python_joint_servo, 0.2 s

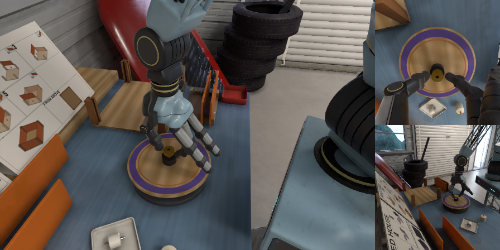R joints -47 16 -37 139 20 30 169, 461 94 927, 0 0 -100, -100 -8 0, 36, tips 0 -31 176, 30 122 159, 0 29 179, -30 123 158. Torso joints 474. Camera 188 466 1383, 39 -67 -64, -86 -51 0
arm.servo_j([-0.813, 0.283, -0.641, 2.420, 0.350, 0.518, 2.946])
arm.gripper.move(0.036)
arm.move_thumb(0.000, -0.031, 0.176)
arm.move_index(0.030, 0.122, 0.159)
arm.move_middle(0.000, 0.029, 0.179)
arm.move_ring(-0.030, 0.123, 0.158)
torso.move(0.474)

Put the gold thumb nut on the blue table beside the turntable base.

arm.servo_j([-0.814, 0.282, -0.640, 2.420, 0.349, 0.518, 2.945])
arm.gripper.move(0.030)
arm.move_thumb(0.000, -0.027, 0.176)
arm.move_index(0.030, 0.125, 0.157)
arm.move_middle(0.000, 0.024, 0.179)
arm.move_ring(-0.030, 0.125, 0.157)
